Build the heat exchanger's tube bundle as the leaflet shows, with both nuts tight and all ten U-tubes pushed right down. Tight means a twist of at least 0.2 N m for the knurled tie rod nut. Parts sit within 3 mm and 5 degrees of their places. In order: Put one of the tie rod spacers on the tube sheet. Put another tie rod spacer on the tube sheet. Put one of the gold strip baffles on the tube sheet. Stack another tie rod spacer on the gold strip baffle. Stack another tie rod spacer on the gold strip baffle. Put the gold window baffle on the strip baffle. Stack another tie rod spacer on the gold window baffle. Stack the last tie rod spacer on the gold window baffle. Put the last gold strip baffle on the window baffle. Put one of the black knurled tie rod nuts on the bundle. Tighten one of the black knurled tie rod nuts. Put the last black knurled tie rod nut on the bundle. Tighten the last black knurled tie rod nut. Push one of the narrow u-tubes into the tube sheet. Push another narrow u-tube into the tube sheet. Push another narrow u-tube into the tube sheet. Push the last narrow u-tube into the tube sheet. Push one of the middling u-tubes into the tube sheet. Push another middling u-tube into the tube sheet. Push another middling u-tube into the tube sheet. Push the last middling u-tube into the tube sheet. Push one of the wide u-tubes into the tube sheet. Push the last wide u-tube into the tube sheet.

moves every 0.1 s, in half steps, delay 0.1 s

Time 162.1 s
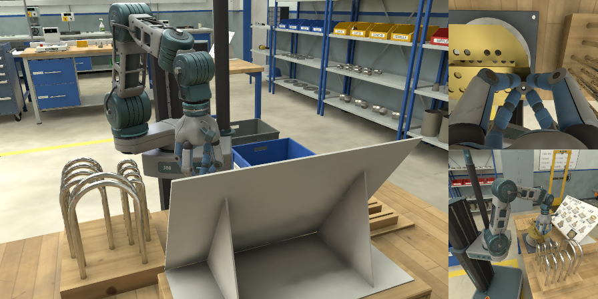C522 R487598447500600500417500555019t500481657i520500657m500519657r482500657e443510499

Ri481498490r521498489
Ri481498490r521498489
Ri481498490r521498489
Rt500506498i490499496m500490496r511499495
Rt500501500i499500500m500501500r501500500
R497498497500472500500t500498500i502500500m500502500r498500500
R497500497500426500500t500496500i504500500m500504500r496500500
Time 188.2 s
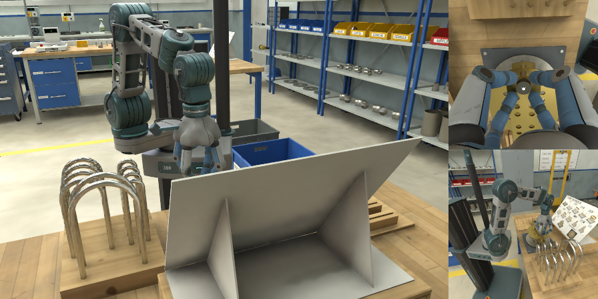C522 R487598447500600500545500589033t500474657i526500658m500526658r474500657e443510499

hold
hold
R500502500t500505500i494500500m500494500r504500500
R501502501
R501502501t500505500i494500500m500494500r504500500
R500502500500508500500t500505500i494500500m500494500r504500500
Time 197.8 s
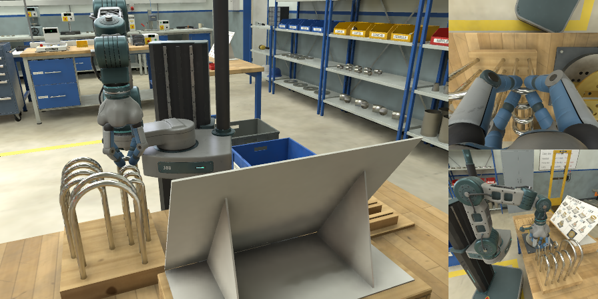C522 R440589457500600500591500458015t500485656i515500657m500519657r481500657e423507525

hold
hold
R500470500m499472483
R503438503i474501483m499472483r528501483
R522416515i474501483m499472483r528501483
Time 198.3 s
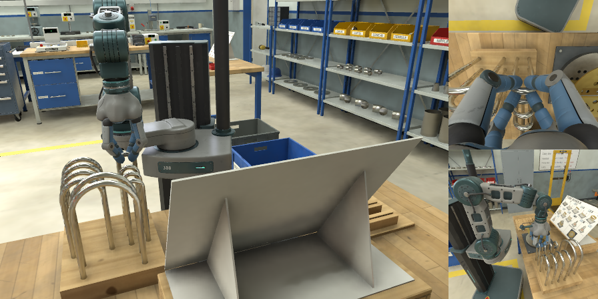C522 R441582457500600499591500458015t500485656i515500657m500519657r481500657e423507526

R546410526i474501483m499472483r528501483
R567406534t500517491i474501483m499471483r528501483
R581410537i474501483m498471483r528501483
R595420527i474501483m498471483r528501483
R606430509i474501483m498471482r528501483
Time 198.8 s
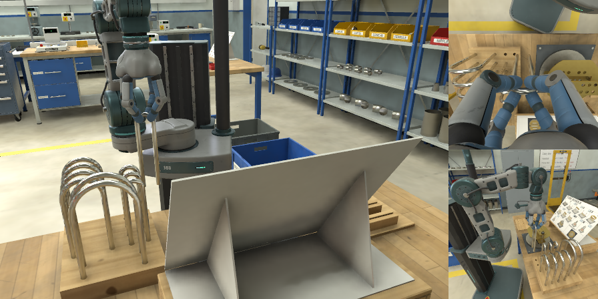C522 R458559465500600499591500458015t500485656i515500657m500519657r481500657e423507526

R615444486i474501483m498471482r528501483
R623458471i474501483m498471482r528501483
R623468463i474501483m498471482r528501483
R619476458i474501483m498471482r528501483e587508414
R607488453i474501483m498471482r528501483
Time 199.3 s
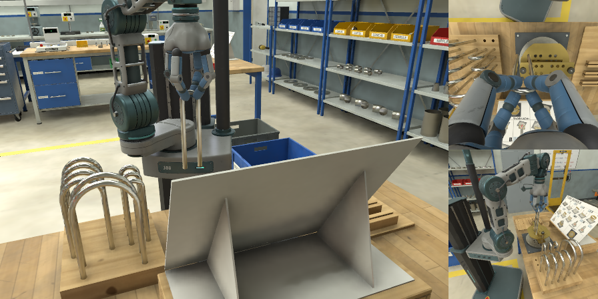C522 R489547457499600500591501458015t500485656i515500657m500519657r481500657e441507505

R593500450i474501483m498471482r528501483
R584510447i474501483m498471482r528501483
R576516447i474501483m498471482r528501483
R563524453i474501483m498471482r529501483
R551534461i474501483m498471482r529501483
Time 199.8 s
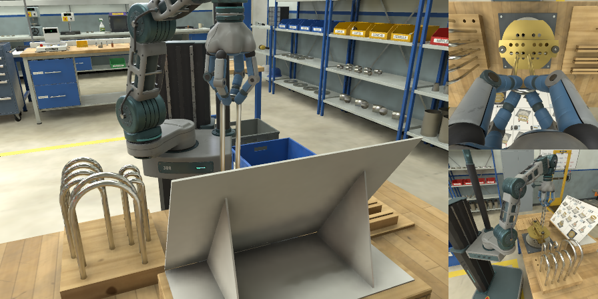C522 R508549445500600500591501458015t500485656i515500657m500519657r481500657e458511491

R531544480i474501483m497471482r529501483
R510546496i474501483m497471482r529501483
R497530503t499516491i474501483m497471482r529501482
Rt499516491i474501483m497471482r529501482
Rt499516491i474501483m497471482r529501482
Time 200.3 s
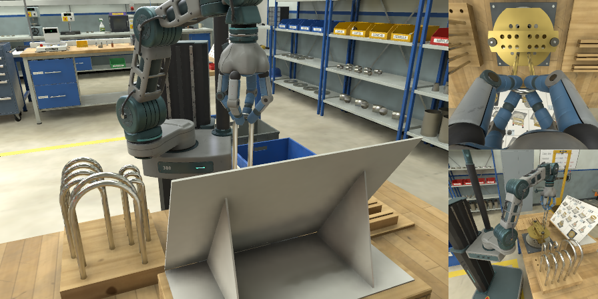C522 R514558442500600500591500458015t500485656i515500657m500519657r481500657e462513488

Rt499516491i474501483m497471482r529501482
Rt499516491i474501483m497471482r529501482
R499504501t499516491i474501483m497471482r529501482e494488503
R500512503t499516491i474501483m497471481r529501482
R498518504t499516491i474502483m497471481r529501482
R497520503t499516491i474502483m497471481r529501482
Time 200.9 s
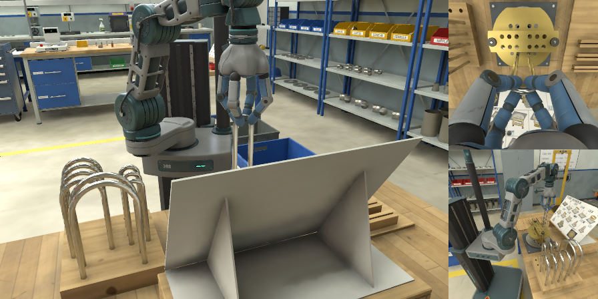C522 R513560442500600500591500458015t500485656i515500657m500519657r481500657e461511489

R499514501t499516491i474502483m497471482r529502482
R499508501t499516491i474502483m497471482r529502482
R500504500t499516491i475502484m497471482r529502482
R500504500t499516491i475502483m497471482r529502481
R500506500t499516491i475502483m497471482r529502481
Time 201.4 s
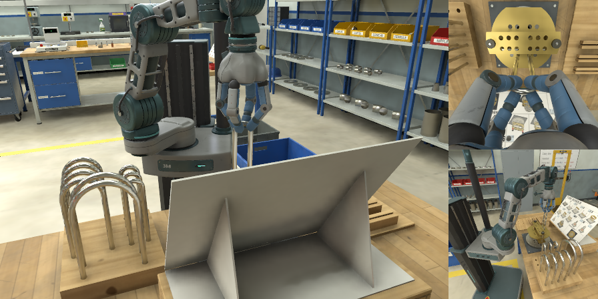C522 R513563442500600500591500458015t500485656i515500657m500519657r481500657e460511489

R500506500t499516491i475502484m497471482r529502482
R500506500t499516491i475502484m497471482r528502482
R500506500t499516491i475502484m497471482r528502482
R500506500t499516491i475502484m497471482r529502482
Rt499516491i475502484m497471482r529502482
